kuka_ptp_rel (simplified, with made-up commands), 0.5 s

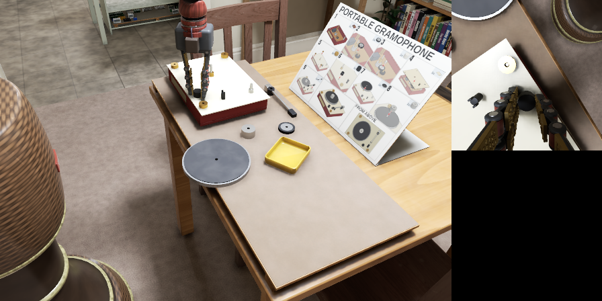R joints -9 27 32 89 0 33 130, 601 89 111, 0 0 -100, -86 51 0, 24. Torso joints 254. Base. Camera 294 -766 658, 32 69 -65, 91 -42 0

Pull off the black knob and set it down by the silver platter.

PTP_REL {A1 0.01, A2 -1.10, A3 -0.38, A4 0.52, A5 0.02, A6 0.95, A7 -0.03}
GRIP(15.9)
